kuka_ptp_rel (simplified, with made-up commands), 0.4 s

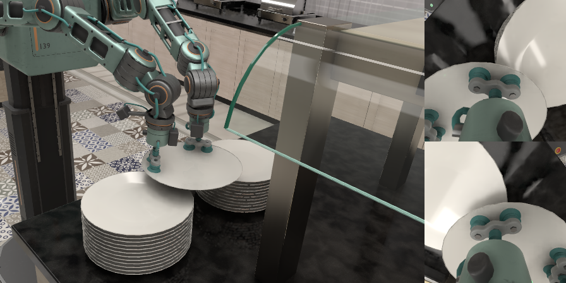R joints 105 -19 -7 42 -19 -65 -22, 693 -64 159, -4 -8 -100, -82 57 -2, 0. L joints 108 -17 -3 50 -10 -60 -27, 688 88 154, -4 7 -100, 78 63 2, 0. Torso joints 786. Camera 1382 -608 657, -61 66 -44, 70 71 8

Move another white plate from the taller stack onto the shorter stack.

R: PTP_REL {A1 0.04, A2 0.01, A3 -0.01, A4 0.08, A5 -0.02, A6 0.05, A7 0.00}
L: PTP_REL {A1 0.53, A2 0.01, A3 0.17, A4 0.08, A5 -0.06, A6 -0.43, A7 0.06}
